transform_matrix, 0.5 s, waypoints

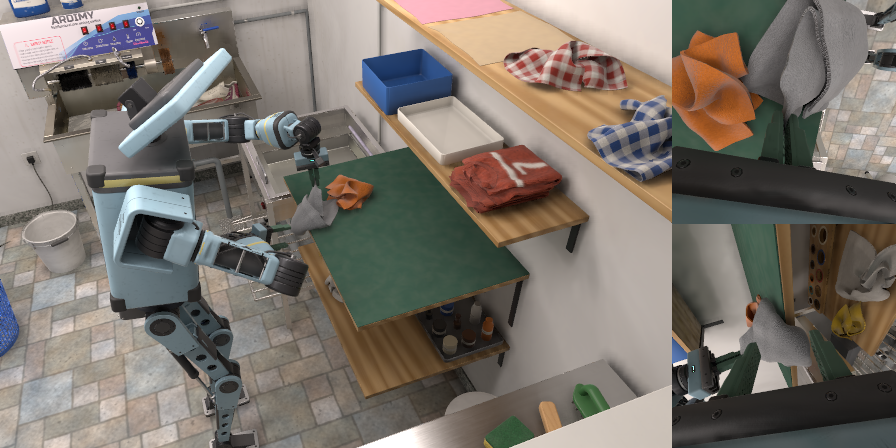R 346 18 919, 88 34 -32, -30 -13 -95, 58. L 501 183 987, 5 -1 -100, -99 12 -5, 4. Base. Camera 157 -1357 2092, 20 75 -64, 95 -30 -5
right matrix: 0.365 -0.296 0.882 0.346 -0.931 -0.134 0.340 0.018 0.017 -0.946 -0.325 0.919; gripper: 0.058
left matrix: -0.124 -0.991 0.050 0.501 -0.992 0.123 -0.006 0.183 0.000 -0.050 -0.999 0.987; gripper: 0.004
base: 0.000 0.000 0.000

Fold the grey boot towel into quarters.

right matrix: 0.420 -0.328 0.846 0.345 -0.908 -0.162 0.387 0.007 0.010 -0.931 -0.366 0.923; gripper: 0.061
left matrix: -0.100 -0.995 0.023 0.520 -0.995 0.099 -0.005 0.188 0.003 -0.023 -1.000 1.045; gripper: 0.000
